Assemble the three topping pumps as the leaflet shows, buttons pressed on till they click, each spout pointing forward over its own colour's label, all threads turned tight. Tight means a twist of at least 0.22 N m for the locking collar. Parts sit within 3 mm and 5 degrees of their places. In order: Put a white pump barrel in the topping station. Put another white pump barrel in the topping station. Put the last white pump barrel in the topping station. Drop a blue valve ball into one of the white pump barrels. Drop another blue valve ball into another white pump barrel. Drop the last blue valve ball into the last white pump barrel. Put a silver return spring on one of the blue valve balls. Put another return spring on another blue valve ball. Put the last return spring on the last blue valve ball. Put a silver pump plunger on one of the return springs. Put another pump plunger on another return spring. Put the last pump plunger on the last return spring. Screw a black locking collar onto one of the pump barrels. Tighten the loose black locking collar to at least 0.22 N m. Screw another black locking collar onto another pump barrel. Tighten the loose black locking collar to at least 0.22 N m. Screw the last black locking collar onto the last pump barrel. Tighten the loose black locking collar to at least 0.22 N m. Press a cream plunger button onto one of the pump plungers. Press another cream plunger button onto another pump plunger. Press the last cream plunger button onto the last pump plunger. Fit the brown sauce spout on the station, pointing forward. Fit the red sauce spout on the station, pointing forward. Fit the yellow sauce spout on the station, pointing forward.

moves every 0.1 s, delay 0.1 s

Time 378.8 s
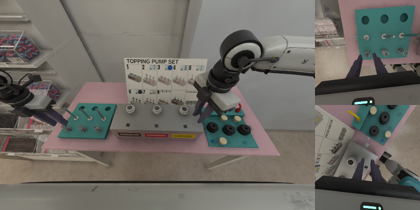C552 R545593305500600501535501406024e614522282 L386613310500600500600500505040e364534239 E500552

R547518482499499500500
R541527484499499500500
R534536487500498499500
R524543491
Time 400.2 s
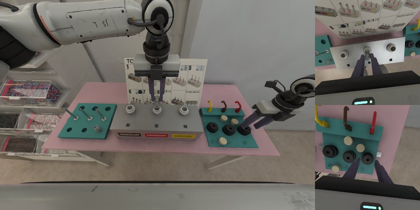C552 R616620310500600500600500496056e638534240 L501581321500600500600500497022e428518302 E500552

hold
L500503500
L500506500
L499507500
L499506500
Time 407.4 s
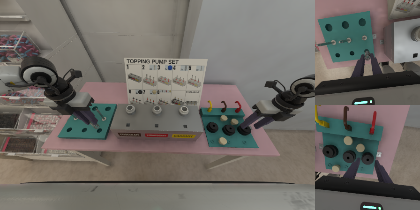C552 R616620310500600500600500496056e638534240 L428605309500600501600500497022e371532260 E500552

L525461507
L531465509e519481528
L537472512e524482532
L541479513e528484533
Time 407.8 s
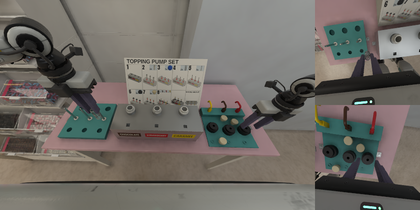C552 R616620310500600500600500496056e638534240 L438587312500600500600500497022e377525269 E500552

L544484514
L544486514
L543491513
L539496512
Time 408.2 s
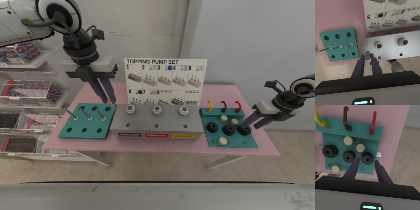C552 R616620310500600500600500496056e638534240 L457579318500600499600500497022e391519284 E500552

L527504509
L515511505
L506511502
hold
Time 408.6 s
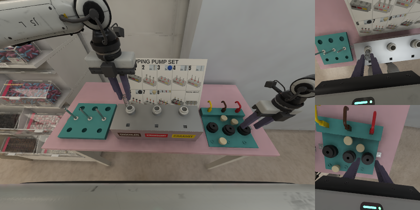C552 R616620310500600500600500496056e638534240 L469580322500600500600500497022e401518292 E500552

L500502500
hold
L499500500
hold
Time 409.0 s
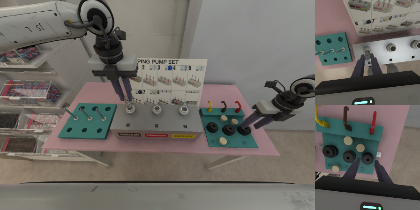C552 R616620310500600500600500496056e638534240 L470582322500600500600500497022e401519292 E500552

hold
hold
L500503500
L500506500
L500507500
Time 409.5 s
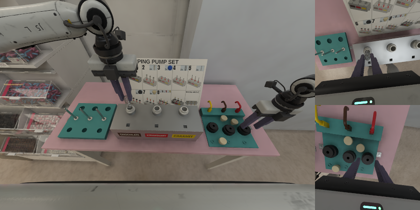C552 R616620310500600500600500496056e638534240 L470582322500600500600500497022e401519292 E500552

L500506500
L500506499
L500505499
L500503500
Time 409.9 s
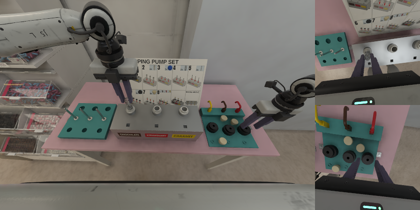C552 R616620310500600500600500496056e638534240 L470585322500600500600500497022e401521292 E500552

hold
hold
hold
L500508500e500500500
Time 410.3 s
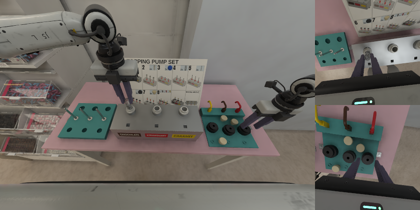C552 R616620310500600500600500496056e638534240 L470586322500600500600500497022e401521292 E500552

L500517500
L500519500
L500518500
L500514500
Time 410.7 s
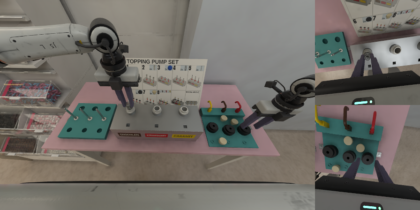C552 R616620310500600500600500496056e638534240 L470592322500600500600500497022e401523292 E500552

L500510500
hold
L500501500
hold
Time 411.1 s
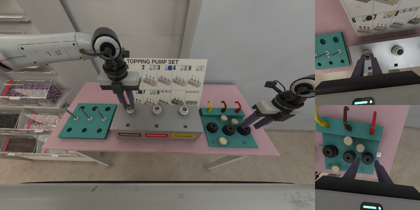C552 R616620310500600500600500496056e638534240 L470596322500600500600500497022e400525293 E500552

hold
L500500500500500500510
hold
hold
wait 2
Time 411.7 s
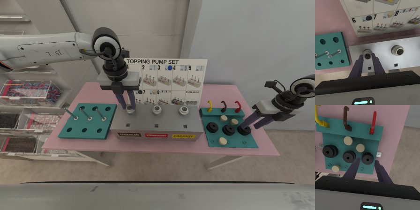C552 R616620310500600500600500496056e638534240 L470596322500600500600500497032e400525293 E500552

hold
L491492501
L479485502
L464488503
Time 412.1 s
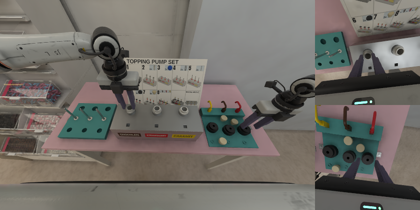C552 R616620310500600500600500496056e638534240 L468595322500600500600500497032e399525292 E500552

L451496504
L446502505
L445505505e472504472
L446508505e475504472
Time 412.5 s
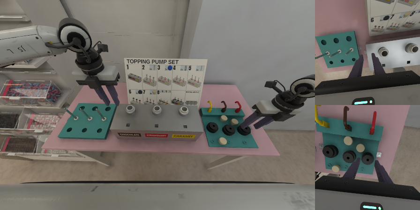C552 R616620310500600500600500496056e638534240 L449592324501600500600499497032e386525281 E500552

L450510505e479505474
L464515504
L479517502
L491512501
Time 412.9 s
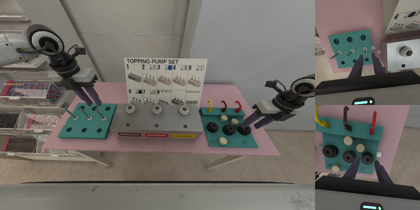C552 R616620310500600500600500496056e638534240 L428596326501600500600499497032e377527271 E500552

hold
L500500500
hold
L500502500
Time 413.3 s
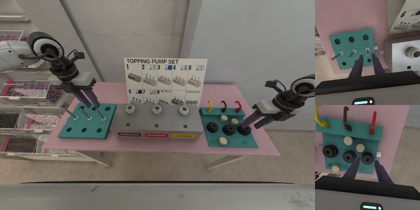C552 R616620310500600500600500496056e638534240 L426599326500600500600500497032e376529270 E500552

L501511500
L501521499
L500527499
L500529500
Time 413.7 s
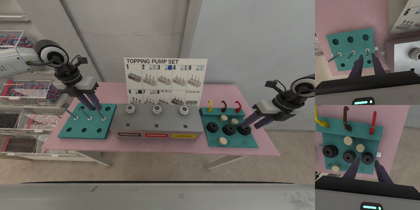C552 R616620310500600500600500496056e638534240 L426606326500600500600500497032e376530270 E500552

L500526500
L501521500
L500512500
L500504500
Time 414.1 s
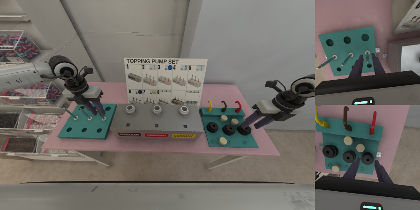C552 R616620310500600500600500496056e638534240 L426616326500600500600500497032e377534271 E500552

hold
hold
L500500500500501500468
hold
hold
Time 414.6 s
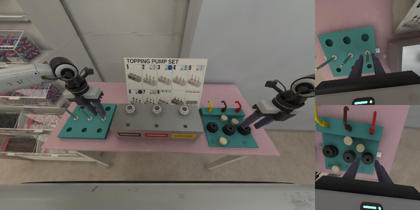C552 R616620310500600500600500496056e638534240 L426616326500600500600500497032e377535271 E500552

hold
hold
hold
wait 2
L500486500
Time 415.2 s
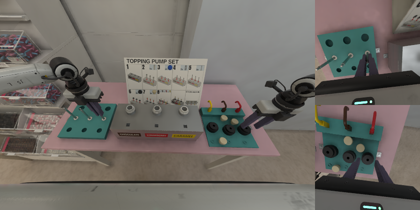C552 R616620310500600500600500496056e638534240 L426616326500600500600500496009e377535271 E500552

L501471500
L505458500
L511451500e504480504
L518449499
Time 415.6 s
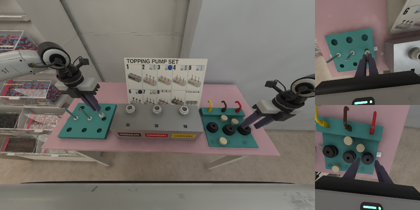C552 R616620310500600500600500496056e638534240 L428602326500600500600500496009e377531270 E500552

L524451498
L532458498
L540465498
L547475498
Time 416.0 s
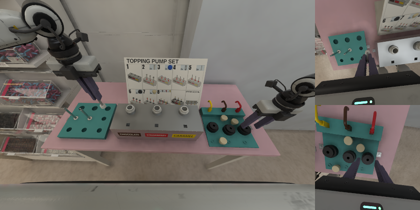C552 R616619310500600500600500496056e638534240 L440582325500600500600500496009e382522275 E500552

L552483497
L554489497e535486527
L555493497e537487525
L555496497e540490523
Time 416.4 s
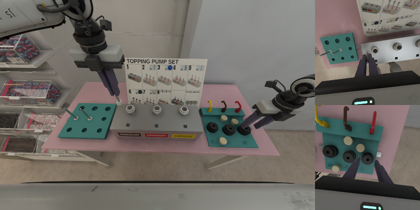C552 R616620310500600500600500496056e638535240 L463576324500600500600500496009e395517287 E500552

L555498497
L556497497
L556497497
L555497497
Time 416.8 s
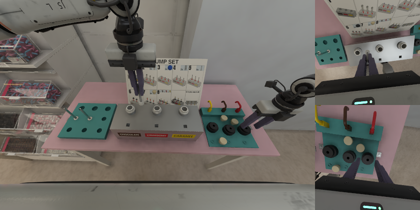C552 R616620310500600500600500496056e638534240 L487574322500600500600500496009e414513297 E500552

L555497497
L555498497
L555498497
L555500497e553497498
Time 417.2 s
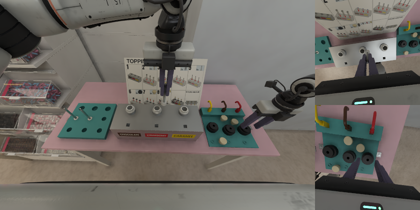C552 R616620310500600500600500496056e638534240 L511573321500600499600500496009e437512301 E500552

L552503498
L538509499
L522514500
L509511500
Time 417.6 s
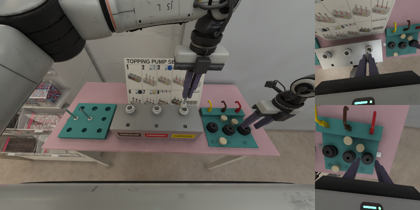C552 R616620310500600500600500496056e638534240 L531576320499600500600501496009e458512300 E500552

L502505501
hold
hold
L500500500
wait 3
L500503500
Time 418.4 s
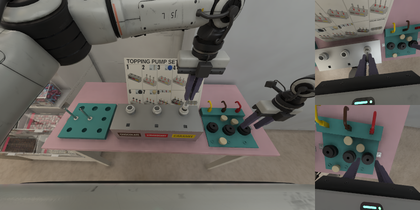C552 R616620310500600500600500496056e638534240 L532578320500600500600500496009e460514300 E500552

L500507500
L500508500
L500508500
L500510500
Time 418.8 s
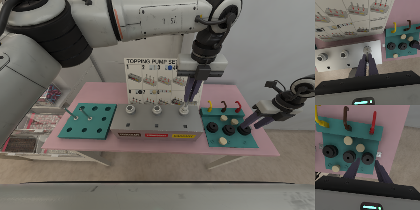C552 R616620310500600500600500496056e638534240 L532581320500600500600500496009e460515300 E500552

L500513500
L500519500
L500524500
L500520500
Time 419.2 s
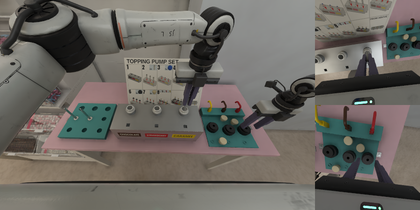C552 R616620310500600500600500496056e638534240 L532588320500600500600500496009e460518301 E500552

L500513500
L500506501
L499502500
hold
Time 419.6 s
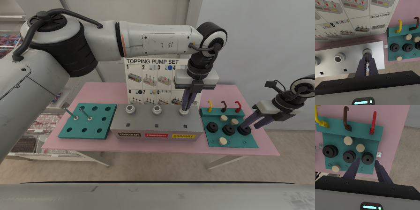C552 R616620310500600500600500496056e638534240 L532593320500600500600500496009e459521301 E500552

L500500500
hold
L500500500500500500519
hold
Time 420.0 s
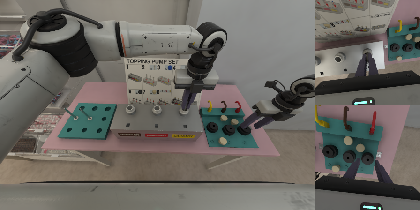C552 R616620310500600500600500496056e638534240 L532593320500600500600500496009e459521301 E500552

hold
hold
hold
hold
L500488500
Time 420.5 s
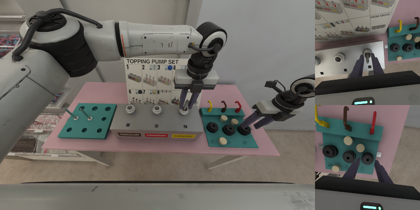C552 R616620310500600500600500496056e638534240 L532593320500600500600500496028e459521301 E500552

L500475500
L500464500
L498461500
L487468500
